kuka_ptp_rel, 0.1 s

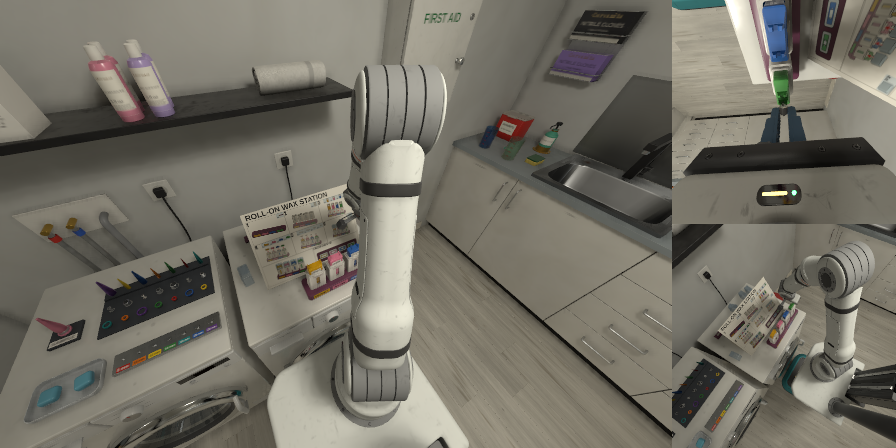R joints 27 19 129 -45 28 -78, 418 -262 189, 1 -38 -92, 100 2 1, 11. Torso joints 604. Base. Camera -5 113 787, 62 -32 -71, -46 -89 0

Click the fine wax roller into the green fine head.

PTP_REL {A1 0.05, A2 0.32, A3 0.16, A4 -0.67, A5 -0.36, A6 0.71}
GRIP(0.2)
